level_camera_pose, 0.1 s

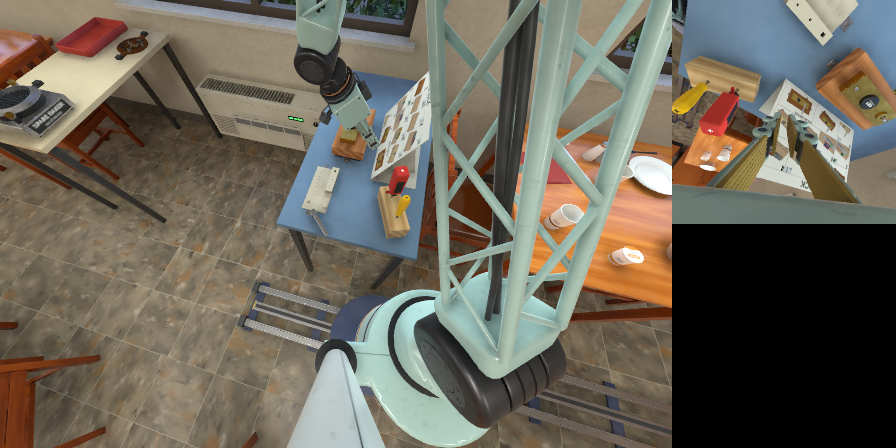R 124 565 581, 48 86 16, -29 -1 96, 14. Base. Camera 793, 0 90 43, 100 0 0
R531641395548586516471499596014 B500500500

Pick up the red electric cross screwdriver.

R535637387532594509474500596014
